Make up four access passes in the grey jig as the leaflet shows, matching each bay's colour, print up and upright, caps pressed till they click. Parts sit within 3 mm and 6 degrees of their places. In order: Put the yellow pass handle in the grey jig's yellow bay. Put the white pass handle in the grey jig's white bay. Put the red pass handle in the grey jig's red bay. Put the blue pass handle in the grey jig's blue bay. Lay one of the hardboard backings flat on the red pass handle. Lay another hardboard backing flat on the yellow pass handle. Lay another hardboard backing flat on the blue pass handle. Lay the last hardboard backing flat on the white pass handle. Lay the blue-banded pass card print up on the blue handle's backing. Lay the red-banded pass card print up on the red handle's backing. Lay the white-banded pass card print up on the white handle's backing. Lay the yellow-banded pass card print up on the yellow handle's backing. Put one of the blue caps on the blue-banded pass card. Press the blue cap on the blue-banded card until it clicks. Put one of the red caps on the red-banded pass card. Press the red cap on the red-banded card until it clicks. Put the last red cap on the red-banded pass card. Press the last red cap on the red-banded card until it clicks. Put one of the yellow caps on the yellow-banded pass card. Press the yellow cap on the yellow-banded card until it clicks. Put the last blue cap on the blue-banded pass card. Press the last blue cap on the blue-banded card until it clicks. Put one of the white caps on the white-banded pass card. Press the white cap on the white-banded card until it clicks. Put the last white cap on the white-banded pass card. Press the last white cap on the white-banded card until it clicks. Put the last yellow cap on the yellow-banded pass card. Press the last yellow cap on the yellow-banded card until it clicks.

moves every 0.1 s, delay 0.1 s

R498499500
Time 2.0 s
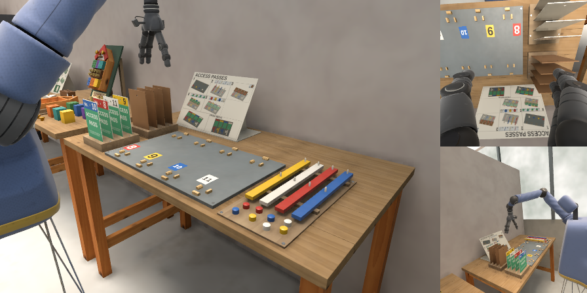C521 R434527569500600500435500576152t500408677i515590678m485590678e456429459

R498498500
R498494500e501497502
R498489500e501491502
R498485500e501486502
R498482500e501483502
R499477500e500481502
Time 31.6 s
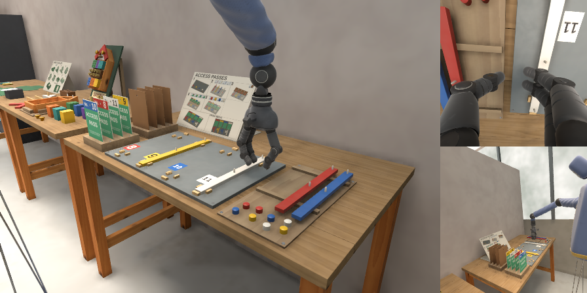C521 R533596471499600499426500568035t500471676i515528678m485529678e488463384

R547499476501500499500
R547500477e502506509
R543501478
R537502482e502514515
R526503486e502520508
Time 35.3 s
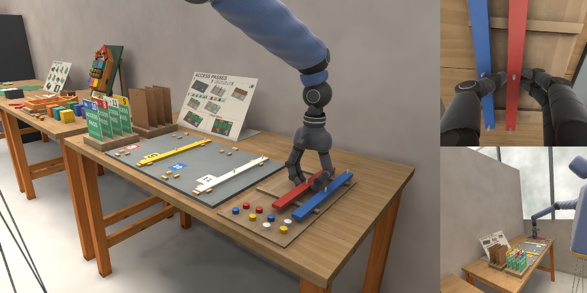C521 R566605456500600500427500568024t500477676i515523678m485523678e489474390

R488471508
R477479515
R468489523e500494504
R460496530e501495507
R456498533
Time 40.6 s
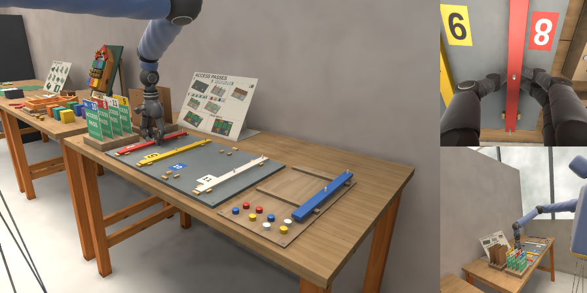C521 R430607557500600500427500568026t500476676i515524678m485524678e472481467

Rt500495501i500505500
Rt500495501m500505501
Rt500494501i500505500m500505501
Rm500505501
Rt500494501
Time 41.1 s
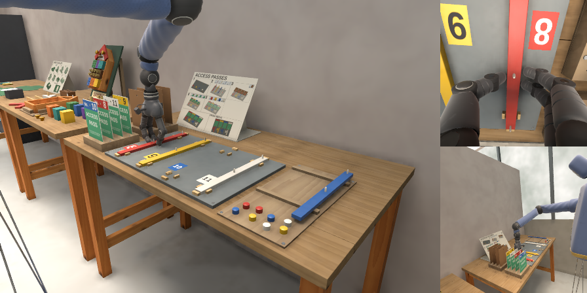C521 R430607557500600500427500568033t500473676i515529677m485527677e472481467

Ri500500501m500505501
Ri500499500
R498500499t500499501i500501501m500501501
R499493499t500504500i500498500m500497500
R499484499t500507498i500496499m500494499
R502473497t500509497i500494498m500492498
R508470493t500497501i500500501m500502501
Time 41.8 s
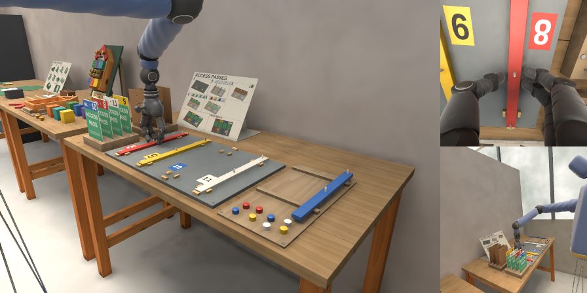C521 R430605557500600500427500568032t500473676i515529678m485527678e473479466

R520477485t500494502i500502501m500504501e511485480
R529489476e514490471
R537496470e516493464
R542498468
R543499466
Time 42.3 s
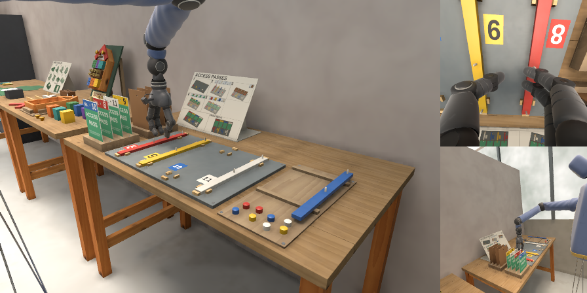C521 R442596547500600500427500568035t500470677i515529678m485528678e479472453

R543500465
R543499465e511498459
R543499466e509495462
R543499466
R543498467
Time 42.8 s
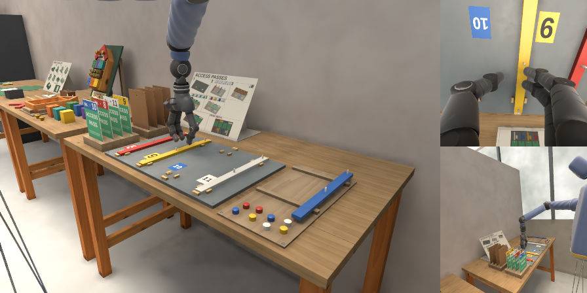C521 R467596529500600500427499568036t500470677i515529678m485528678e486470430

R543500465
R544499466e504499466
R543499466e502496471
R543499466e502496470
R543499465
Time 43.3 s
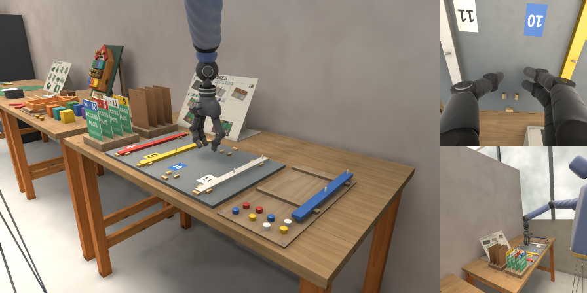C521 R491596510499600500427499568036t500470677i515529678m485528678e489468411

R543498466
R543499466
R544498466e499500481
R543498466e499500482
R543499466e499500484
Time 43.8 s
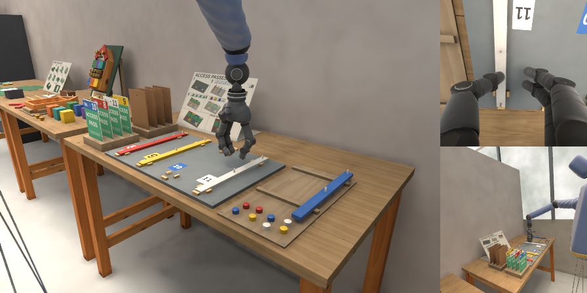C521 R515596492499600500427499568036t500470677i515529678m485528678e489468395

R542499466
R543498466
R543499465
R543499465e500501495
R543498466
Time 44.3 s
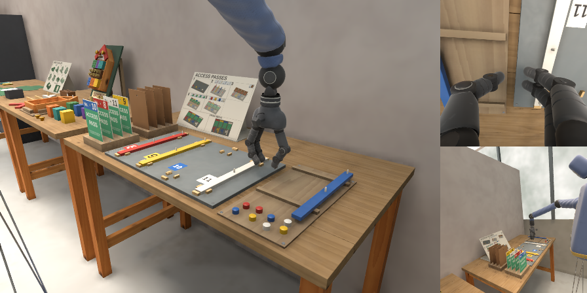C521 R540597474499600501427499568036t500470677i515529678m485528678e489468387

R542498467
R542500466
R542499466
R539499469
R534500473
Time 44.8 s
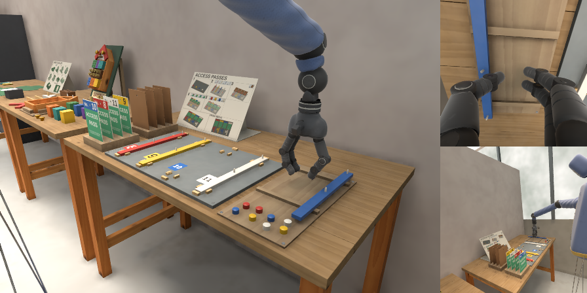C521 R564597455499600501427499568036t500470677i515529678m485528678e489469386

R525501480
R516501487
R507499494
hold
R498498500499500499500
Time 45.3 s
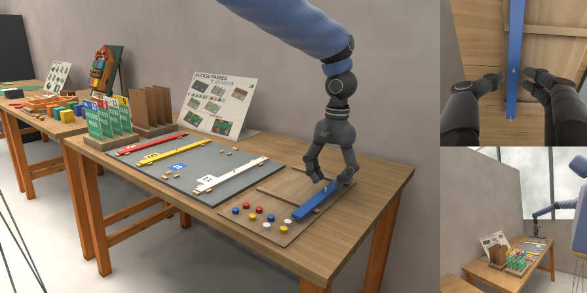C521 R577598445499600501427499568036t500470677i515529678m485528678e489472390

hold
hold
R498498500
hold
R497497500e501501508
hold
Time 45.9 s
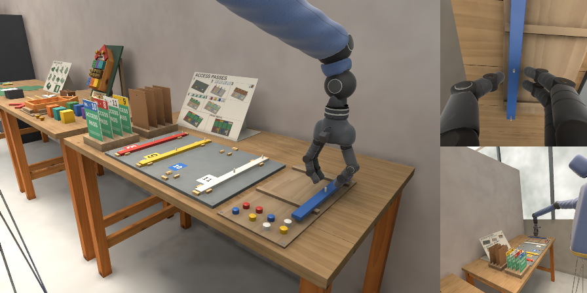C521 R577598445500600500427500568036t500470677i515529678m485528678e489472390

hold
hold
hold
R498505500
R498511500
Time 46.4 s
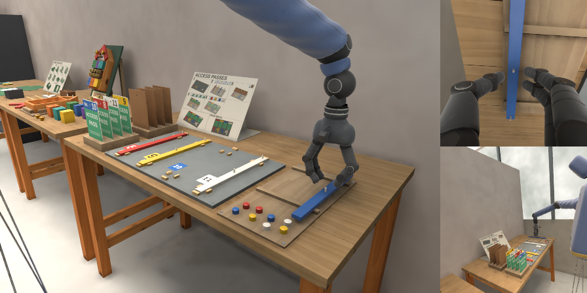C521 R576598446500600500427500568036t500470677i515529678m485528678e489471390

R498514500
R498513500
R498512500
R498510500
hold
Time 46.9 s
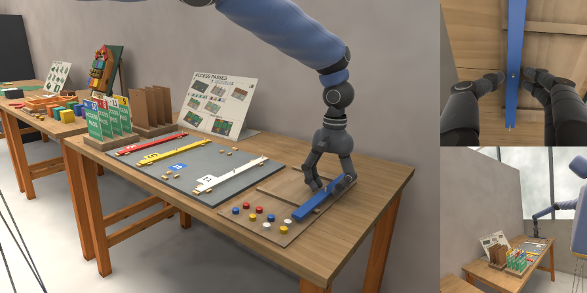C521 R576606446500600500427500568036t500470677i515529678m485528678e489476392

R498499500
Rt500504500i500496500m500496500
Rt500511500i500489500m500489500
Rt500503499i500498499m500498499
Rt500506498i500495499m500495499
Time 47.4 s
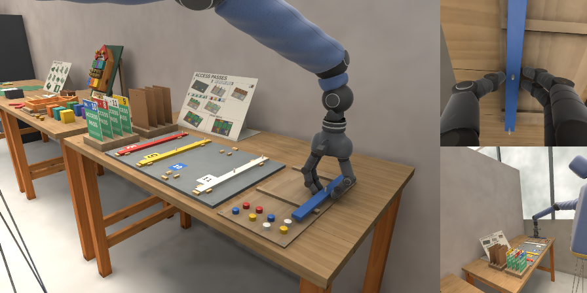C521 R576607446500600500427500568029t500474677i515525678m485525678e489477393

Rt500508497i500495498m500494498
hold
hold
Ri500494499m500493498
hold
hold
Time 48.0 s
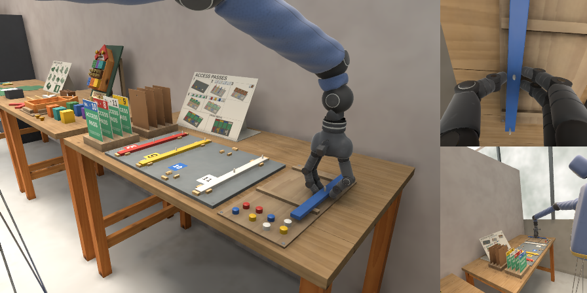C521 R576607446500600500427500568024t500477676i515523678m485523678e489477393

R499489500
R498480500
R494473503
R487472506
R476479514
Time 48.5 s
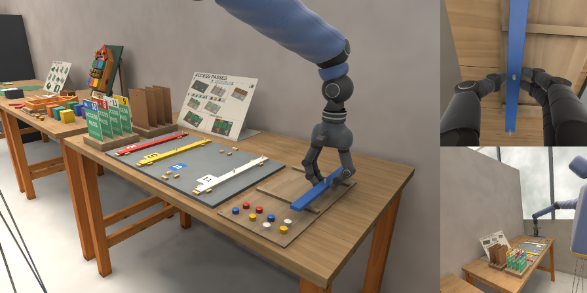C521 R575600447500600500427500568024t500477676i515523678m485523678e489473390

R465489521e499494494
R457496527e500496494
R453499529e500498496
R452500530e500501500
R451500530e500501500
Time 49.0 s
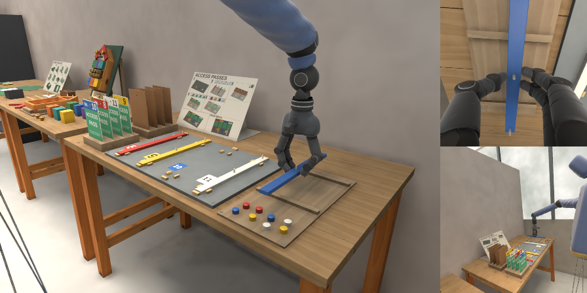C521 R555596459501600500427501568024t500477676i515523678m485523678e488467383

R451499530
R452499530
R452499530
R451500530e502503512
R451500530e502502515
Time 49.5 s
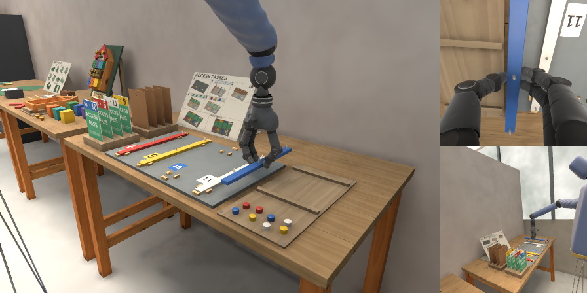C521 R529597475501600499427501568024t500477676i515523678m485523678e488468384

R452500531e502503517
R451501530e502505518
R452499529e502504518
R452499530e502504521
R453502530e502506524
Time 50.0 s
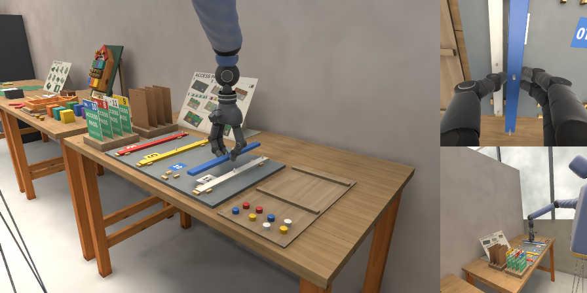C521 R503597491501600500427501568024t500477676i515523678m485523678e489468392

R458504530e501507528
R464507527e501508526
R474508520e501509519
R483505514e501506513
R491502507
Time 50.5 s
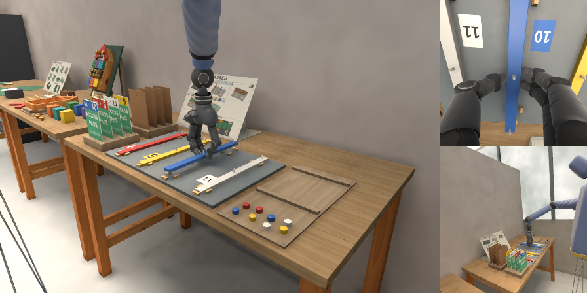C521 R485601504500600499427501568024t500477676i515523678m485523678e489471406

hold
R499498500501500500500
hold
hold
hold
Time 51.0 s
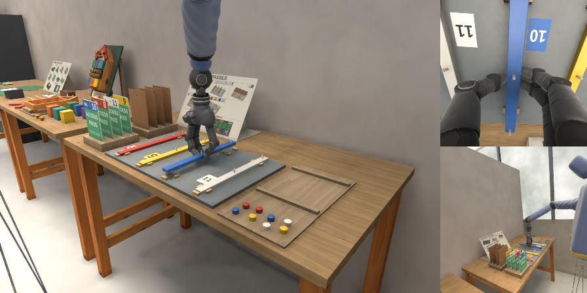C521 R484602506500600500427500568024t500477676i515523678m485523678e489472407

hold
hold
hold
R499498499
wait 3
R500503501499500501500
R501507501498499501500
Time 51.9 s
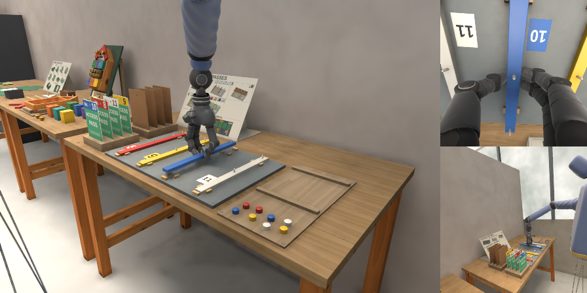C521 R484602505500600500427500568024t500477676i515523678m485523678e489472407

R500509501
R499507500
R499506499
R499505500500500500500t500505498i500495498m500495498
Rt500502500i500498500m500498500
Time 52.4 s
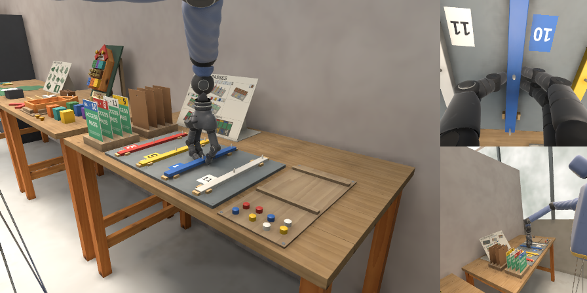C521 R485607506499600498426500568024t500477676i515523678m485523678e489474410

R499500500t500499500i500501500m500501500
Rt500498500i500503500m500503500
Rt500497500i500504500m500504500
Rt500496500i500504500m500505500
Rt500496500i500504500
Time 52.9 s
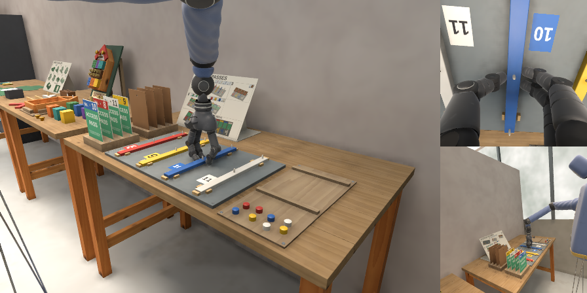C521 R485607506499600498426500568028t500475676i515525678m485524677e489475410

Rt500496500i500504500m500504501
Rt500497500m500504501
Rt500497500
hold
R498499500t500499501m500504502
Rt500498501
R498498500t500503500i500498500m500499501
R498491500t500507498i500494499m500496499
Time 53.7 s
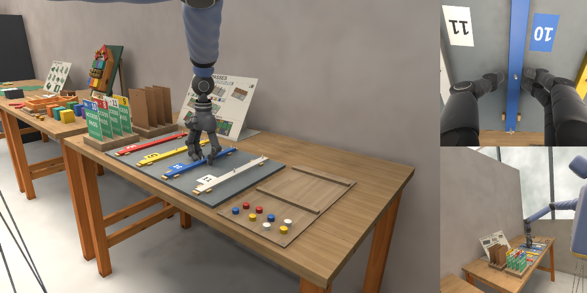C521 R485607506499600499426500568036t500470676i515529678m485527678e489475410

R498482501t500508498
R495471504t500491503i500509503m500510503e500486500
R490464509501501499500t500464506i500539505m500539505e500482500
R482463519503501497500t500445503i500553502m500553502e499482506
R475466527505502496500t500452498i500544498m500544498
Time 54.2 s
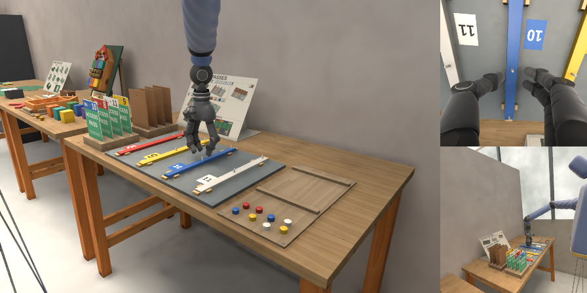C521 R483597508499600500427500568051t500463679i515536681m485536681e489469409

R470468533506502495500i500528495m500528495
R469468534506502495500t500488497
R468468535506501495500e497487522
R468467534506502495500t500498499e496485524
R467468534506502495500e495485526
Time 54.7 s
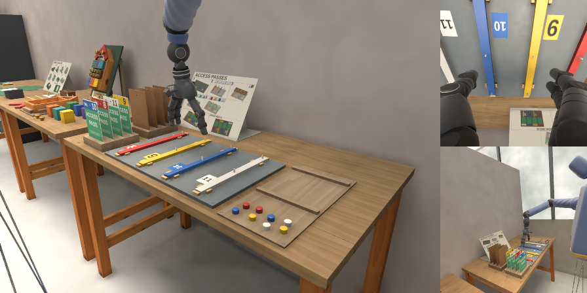C521 R469579524509599510429499570145t500415677i515583678m485583678e488461418

R468468534507502494500e494486527
R468467534507501494500e493486528
R468468534507501495500e489475532
R468469535506502495500e485465536
R467470536506502495500e483471539
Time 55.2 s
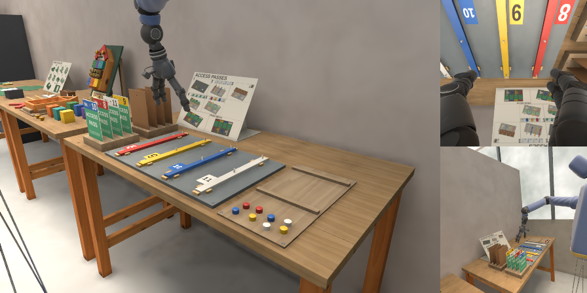C521 R452562543519596522431497573147t500414676i515584678m485583678e483450434

R464476537505501496500e483483540
R463482538504501497500e482490543
R462490539e476484548
R461495540e470478550
R460499540e470488549
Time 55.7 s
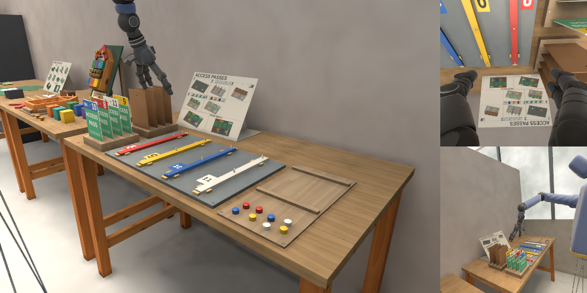C521 R434552563526592528433496574147t500414676i515584678m485583678e472437459

R460500540e473500546
R460501539501500500500e473505544
R461501539e472506542
R463500536e472506538
R467500532
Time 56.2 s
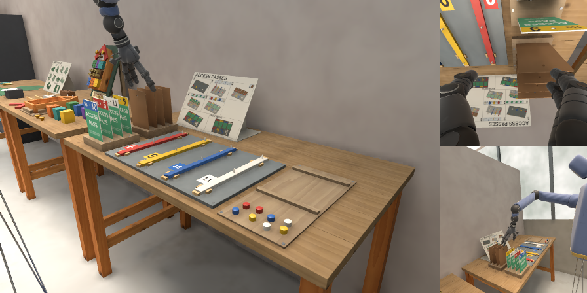C521 R413552585526592528433496574147t500414676i515584678m485583678e455434485

R474500523
R483500514
R492500506
R497499502t500498500i500502500m500503500
hold
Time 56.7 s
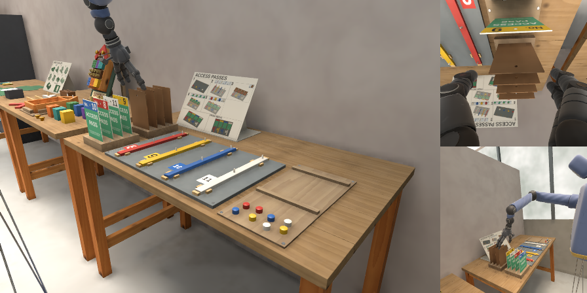C521 R401553596526592529433496574147t500414676i515584678m485583678e445436496

hold
hold
hold
hold
R500505503
R501511506501500499500
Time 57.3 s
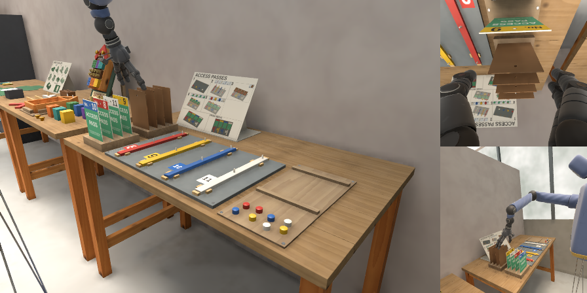C521 R401553596526592529433495574152t500412676i515586678m485587678e445436496

R502516508
R503518509501499499500
R503516508e499511505
R502511506501500499500
R500505503
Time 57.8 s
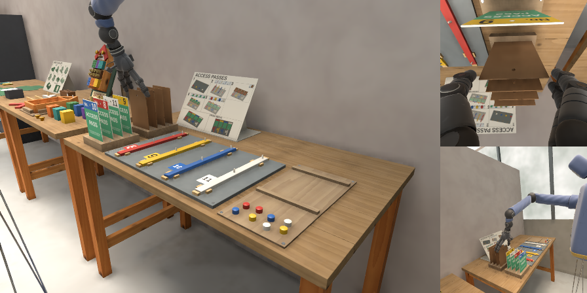C521 R404562601527592530433496574151t500412676i515586678m485587678e444442499

hold
hold
Rt500506500i500495500m500495500
Rt500513500i500487500m500487500
Rt500512500
Rt500509500i500495500m500490500
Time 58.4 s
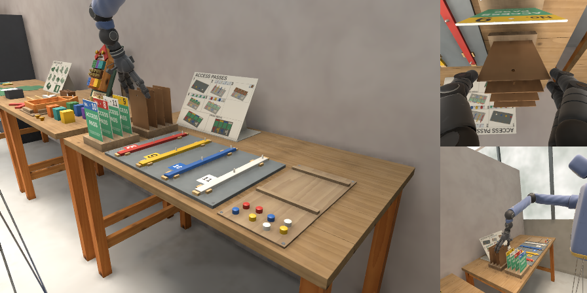C521 R404563601527591531433495574135t500421677i515578678m485578678e444443500

Rt500495500i500501500
Rt500497501i500495501m500499500
Rt500499502i500493502m500499501
Rt500505501i500491501m500497500
Rt500506501
Rm500497500
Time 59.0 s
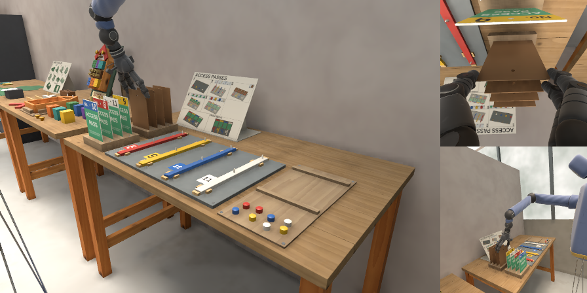C521 R404563601527591531433495574132t500419677i515576678m485571678e444442500

hold
R499498500
R499492500
R498486500
R498478500
R499475499
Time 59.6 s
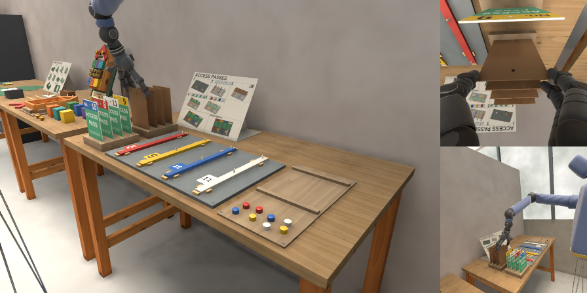C521 R404560601527591531433495574130t500420677i515576677m485568678e444441499

R499477500
R498483500
hold
R499497500
hold
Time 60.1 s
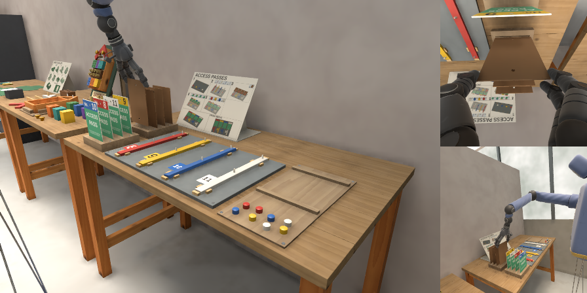C521 R404551601527591531433495574130t500420677i515576677m485568678e444436497

hold
hold
R503499494e505499494
R509499486e511499488
R516498475500500501500e520499478
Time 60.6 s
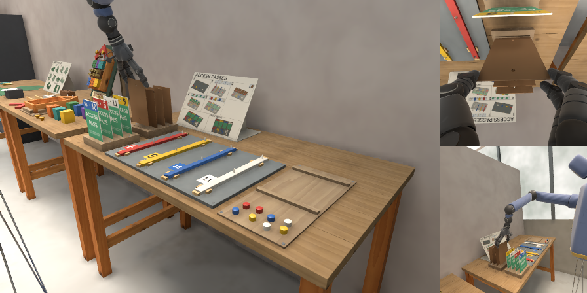C521 R405551600527591531433495574130t500420677i515576677m485568678e445435496

R522498466499500501500e526499470
R526499459e529499464
R525499455499500501500e530499460
R518499451498500502500e528499460
R509500449497500502500e524499463
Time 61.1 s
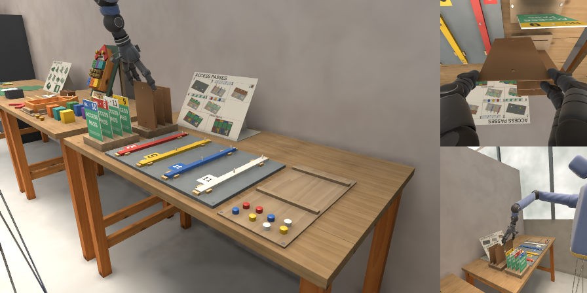C521 R417551581526592530433495574130t500420677i515576677m485568678e458433479

R497500448496501503500e518499469
R487500449495501503500e514500475
R482501451495500503500e509496480
R481501454495500504500e501480483
R485502463495500504500e499479486
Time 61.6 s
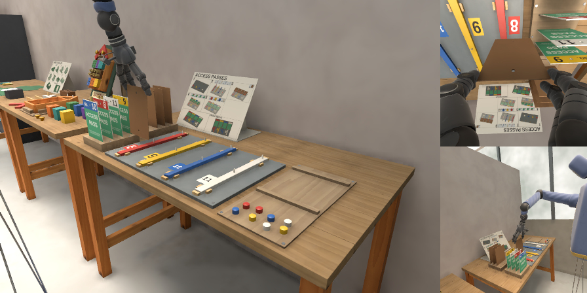C521 R416552554522594525433496574130t500420677i515576677m485568678e468431463

R490504473494500504500e504495488
R502510488493500506500e510511488
R513514501492499507500
R522514515492499507500
R527510526493500506500
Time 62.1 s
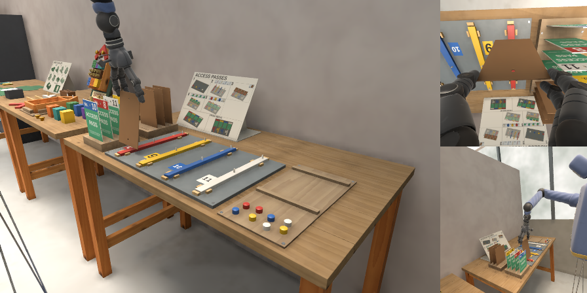C521 R415556542513598515433497574130t500420677i515576677m485568678e470429457

R530508532495500505500e500513509
R530508534496500503500e497511514
R530511534497500502500e496514517
R530515534498500502500e495516519
R530519533498500502500
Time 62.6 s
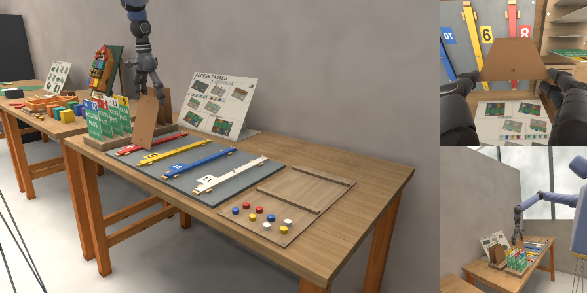C521 R431562558504600505433499574130t500420677i515576677m485568678e469436463

R528522531498500502500
R525527529498501501500e495534523
R524529528499501501500e494535523
R521534525e492530522
R519535522
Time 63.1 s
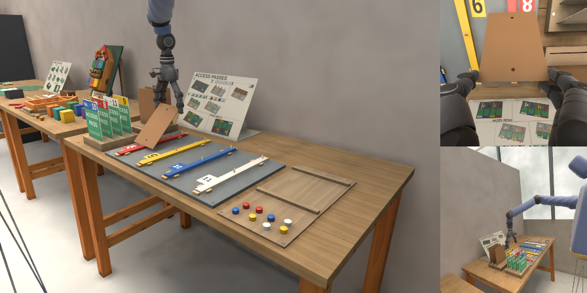C521 R446576575499600500433499574130t500420677i515576677m485568678e465449475

R514534518500500499500
R513531515
R510529513500499500500
R509526510499500501500
R507519509
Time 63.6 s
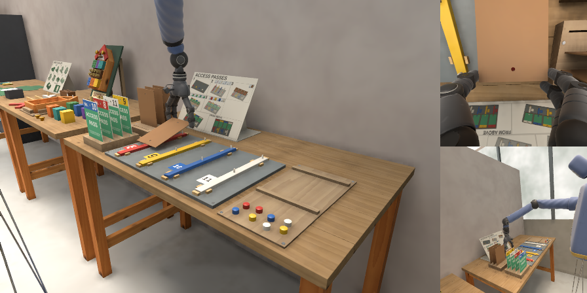C521 R455594584497600499433499574130t500420677i515576677m485568678e460463486

R505514508499500500500
R504510507499500501500
R503508505
R502504503
hold
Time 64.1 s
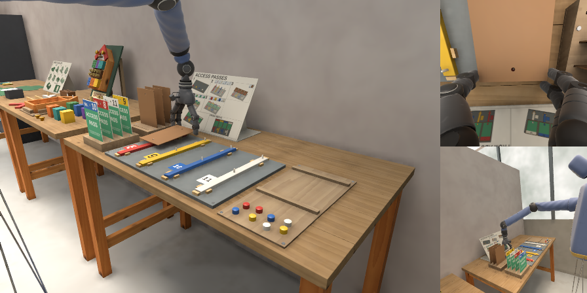C521 R459603588495600496433499575130t500420677i515576677m485568678e456471492

hold
hold
hold
R498501500t500503500i500492501
R498502500i500494501
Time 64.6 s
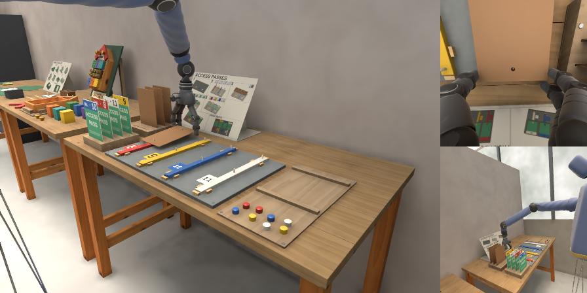C521 R459603589495600497433499575130t500420677i515576677m485568678e456471492

R498501500t500501500i500498500
Rt500500501i500501500m500501500
R498499500t500498501i500503500m500503500
Rt500497500i500504500m500504500
Rt500496500i500505500m500505500
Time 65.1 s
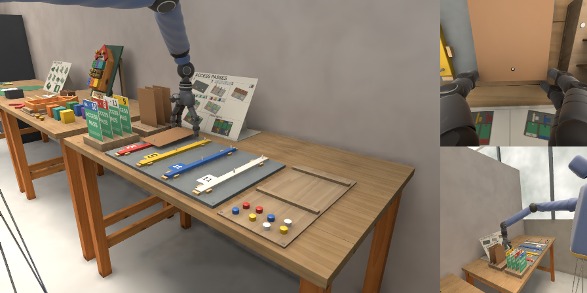C521 R459604589495600497433499575134t500418677i515578677m485570678e455472492

Ri500505501m500511500
Rt500499500m500510500
Rt500501500i500501501
hold
Ri500499500m500501500
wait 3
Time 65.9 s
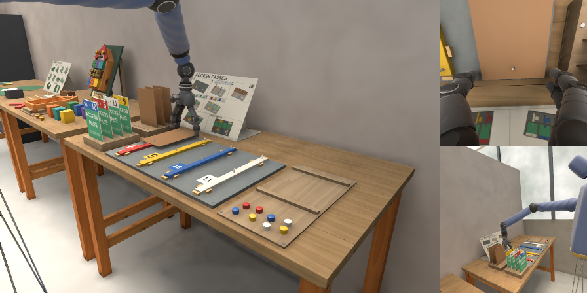C521 R459604589495600497433499575145t500416677i515582678m485583678e455472492

R499490500e496495505
R499481499t500497500i500504500m500503500
R497468498501500499500
R494461495502500497500
R492451491506500494500m500501500e515465476
